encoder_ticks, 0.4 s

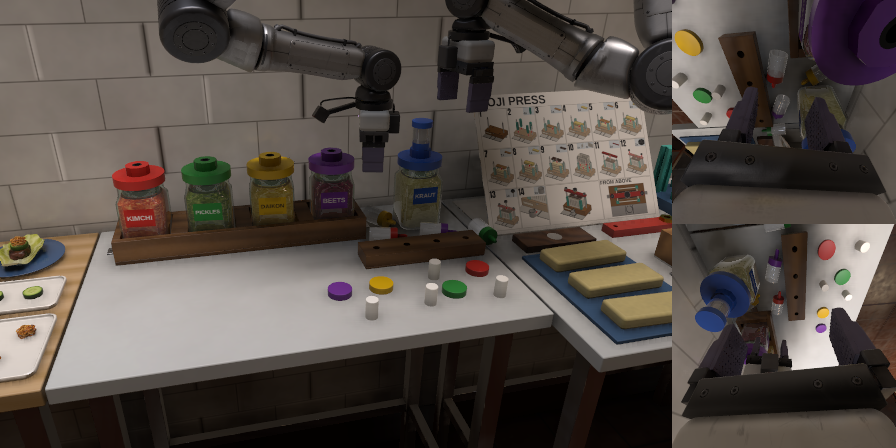R joints -28 -1 -38 137 -19 -114 -53, 160 -61 299, -1 0 -100, -98 17 1, 94. L joints 41 28 -104 112 34 -77 -24, 246 72 177, 0 0 -100, 86 -50 0, 55. Torso joints 652. Base. Camera -581 598 515, 79 -43 -44, -47 -88 0
1734,2037,1615,3606,1837,750,1441,94,2516,2370,869,3323,2440,1167,1773,55,652,0,0,2048

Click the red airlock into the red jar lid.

1735,2037,1615,3606,1838,751,1441,94,2453,2325,847,3172,2392,1267,1743,55,652,0,0,2048
